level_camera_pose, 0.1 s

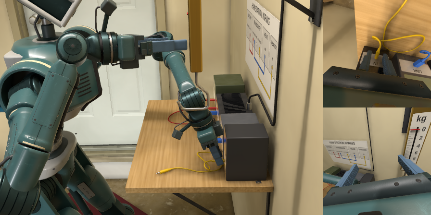R 9 189 762, 95 7 29, 30 -17 -94, 110. L 137 598 948, 36 93 -2, 7 0 100, 30. Base. Camera 655, -3 40 91, 100 6 0
R502547441595507529530483406110 L534650487536593498507500600030 B500500500

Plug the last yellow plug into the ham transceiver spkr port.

L531646487536593502495500600030
